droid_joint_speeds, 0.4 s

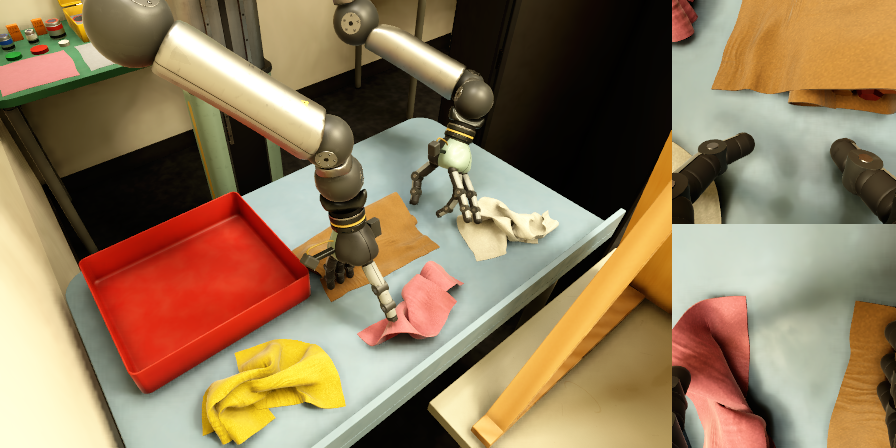R joints 66 17 -112 67 -43 -24 -42, 594 -110 39, 30 -1 -95, -95 0 -30, 126, tips 0 -75 145, 23 74 146, 0 74 146, -23 74 146. L joints 13 -9 39 68 -77 -70 41, 498 156 36, 18 -56 -81, -98 -11 -14, 52, tips 0 42 145, 23 -102 129, 0 -28 147, -23 -102 129. Torso joints 915. Base. Camera 974 -440 714, -58 41 -70, 60 80 -2

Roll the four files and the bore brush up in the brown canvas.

[0.00, 0.00, 0.00, 0.00, 0.00, 0.00, 0.00, 0.00, 0.000, 0.000, 0.000, 0.000, 0.000, 0.000, 0.000, 0.000, 0.000, 0.000, -0.001, 0.003, 0.00, 0.00, 0.00, 0.00, 0.00, 0.00, 0.00, 0.70, 0.000, -0.012, -0.002, 0.000, 0.000, 0.000, 0.000, 0.016, -0.003, 0.000, 0.000, 0.003, 0.000, 0.000, 0.000, 0.000]
